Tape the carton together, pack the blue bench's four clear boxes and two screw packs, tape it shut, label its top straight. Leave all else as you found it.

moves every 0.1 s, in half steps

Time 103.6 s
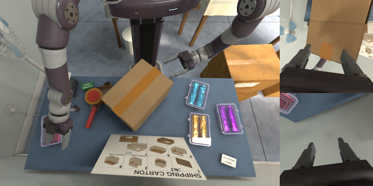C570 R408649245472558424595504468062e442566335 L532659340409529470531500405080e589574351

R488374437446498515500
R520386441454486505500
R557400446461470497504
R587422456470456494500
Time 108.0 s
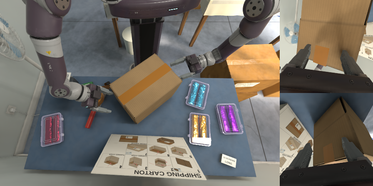C570 R462658297561579498503500600080e441555336 L542661338407529477524500403080e596576353

R521508548500500483500 L531504496500506500500
R520506547500500483500 L528504493500508500500
R520508547500500481500 L525504488500510500500
R518512546499500478500 L521504482500510500500
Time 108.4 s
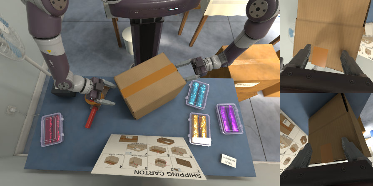C570 R466659307571570498503500600080e438556338 L548662335406529482519499402080e600577354

R514512545500500477500 L514506477501510498500
R508514545500500477500 L505508468501512498500
R502514543498500474500 L496508463502512501500
R498514542498500474500 L488508462502512501500
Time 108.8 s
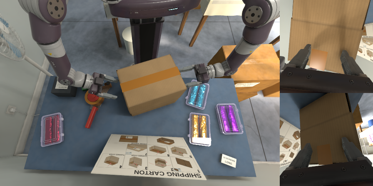C570 R467662316583556498503500600081e432564340 L549664327405529490511500401080e598581351

R496514537498500474500 L482506462500512500500
R494512534500500477500 L475506464500510500500
R493512533500500477500 L472506465500510500500
R493510532499500478500 L469506468501510498500
